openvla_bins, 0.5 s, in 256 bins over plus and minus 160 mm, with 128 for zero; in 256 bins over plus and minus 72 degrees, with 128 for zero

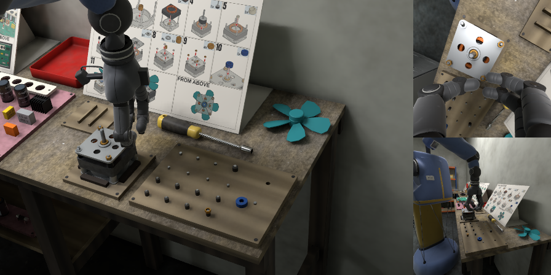R -146 -4 1166, 7 79 61, 9 -61 78, 8, tips 0 -16 158, 15 16 161, -15 12 158. Camera 766, -7 -78 -62

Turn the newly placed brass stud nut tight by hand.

126 125 132 121 53 71 12 128 130 128 128 127 127 128 128 129
